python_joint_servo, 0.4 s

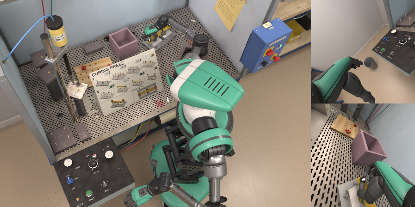R joints 116 136 -109 69 112 -57 -60, 90 -760 72, 0 0 -100, 96 -27 0, 9, tips 18 30 107, 18 62 108, 7 45 62, -10 43 56, -22 41 51. L joints 12 54 18 137 56 -99 29, 410 314 254, 0 0 -100, -100 0 0, 96, tips 15 12 123, 21 -106 124, 4 -106 125, -13 -107 122, -28 -104 102. Torso joints 243. Base. Camera 490 709 1758, -16 -49 -86, -97 25 4
right.servo_j([2.023, 2.372, -1.910, 1.204, 1.948, -0.996, -1.053])
right.gripper.move(0.009)
right.move_thumb(0.018, 0.030, 0.107)
right.move_index(0.018, 0.062, 0.108)
right.move_middle(0.007, 0.045, 0.062)
right.move_ring(-0.010, 0.043, 0.056)
right.move_little(-0.022, 0.041, 0.051)
left.servo_j([0.211, 0.951, 0.309, 2.388, 0.977, -1.727, 0.499])
left.gripper.move(0.096)
left.move_thumb(0.015, 0.012, 0.123)
left.move_index(0.021, -0.106, 0.124)
left.move_middle(0.004, -0.106, 0.125)
left.move_ring(-0.013, -0.107, 0.122)
left.move_little(-0.028, -0.104, 0.102)
torso.move(0.243)
base.move(0.000, 0.000, 0.000)

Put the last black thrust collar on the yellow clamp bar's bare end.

right.gripper.move(0.018)
right.move_thumb(0.017, 0.024, 0.107)
right.move_index(0.017, 0.070, 0.108)
right.move_middle(0.007, 0.044, 0.068)
right.move_ring(-0.010, 0.041, 0.060)
right.move_little(-0.021, 0.039, 0.055)
